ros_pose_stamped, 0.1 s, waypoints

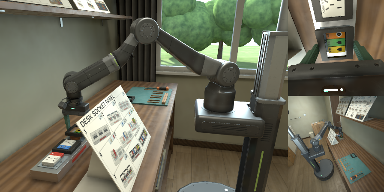R 702 258 85, 0 -1 -100, 100 0 0, 85. Base. Camera 215 1068 541, 20 -93 -32, -98 -21 0
pose: {position: {x: 0.7018, y: 0.2583, z: 0.0854}, orientation: {x: 0.705, y: 0.709, z: -0.002, w: 0.003}}
gripper: {position: 0.0849}
base: {forward: 0.0000, left: 0.0000, turn_left: 0.000}

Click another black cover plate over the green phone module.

pose: {position: {x: 0.7019, y: 0.2582, z: 0.0594}, orientation: {x: 0.711, y: 0.704, z: -0.005, w: 0.009}}
gripper: {position: 0.0752}
base: {forward: 0.0000, left: -0.0006, turn_left: 0.000}
